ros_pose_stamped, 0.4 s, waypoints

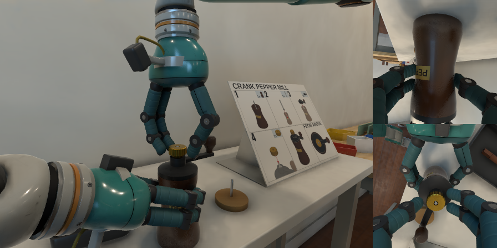R 378 -229 153, 0 -1 -100, 96 27 0, 33, tips 0 -25 145, 12 25 147, -12 24 147. L 379 -223 75, 14 -90 -40, 99 16 -1, 46, tips 0 32 145, 12 -31 146, -12 -33 146. Base. Camera 177 -62 230, 73 -66 -17, -67 -74 0
right_pose: {position: {x: 0.3784, y: -0.2287, z: 0.1530}, orientation: {x: 0.605, y: 0.796, z: -0.002, w: 0.004}}
right_gripper: {position: 0.0325}
right_thumb: {thumb_x: 0.0000, thumb_y: -0.0252, thumb_z: 0.1454}
right_index: {index_x: 0.0115, index_y: 0.0247, index_z: 0.1468}
right_middle: {middle_x: -0.0115, middle_y: 0.0241, middle_z: 0.1470}
left_pose: {position: {x: 0.3790, y: -0.2228, z: 0.0754}, orientation: {x: 0.541, y: 0.639, z: -0.357, w: 0.413}}
left_gripper: {position: 0.0465}
left_thumb: {thumb_x: 0.0000, thumb_y: 0.0318, thumb_z: 0.1451}
left_index: {index_x: 0.0115, index_y: -0.0308, index_z: 0.1461}
left_middle: {middle_x: -0.0115, middle_y: -0.0328, middle_z: 0.1460}
base: {forward: 0.0000, left: 0.0000, turn_left: 0.000}

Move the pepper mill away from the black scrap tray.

right_pose: {position: {x: 0.3785, y: -0.2291, z: 0.1532}, orientation: {x: 0.606, y: 0.796, z: -0.002, w: 0.004}}
right_gripper: {position: 0.0226}
right_thumb: {thumb_x: 0.0000, thumb_y: -0.0202, thumb_z: 0.1454}
right_index: {index_x: 0.0115, index_y: 0.0197, index_z: 0.1468}
right_middle: {middle_x: -0.0115, middle_y: 0.0181, middle_z: 0.1470}
left_pose: {position: {x: 0.3793, y: -0.2225, z: 0.0749}, orientation: {x: 0.542, y: 0.639, z: -0.356, w: 0.415}}
left_gripper: {position: 0.0314}
left_thumb: {thumb_x: 0.0000, thumb_y: -0.0002, thumb_z: 0.1331}
left_index: {index_x: 0.0115, index_y: -0.0055, index_z: 0.1398}
left_middle: {middle_x: -0.0115, middle_y: -0.0077, middle_z: 0.1387}
base: {forward: 0.0000, left: 0.0001, turn_left: 0.000}
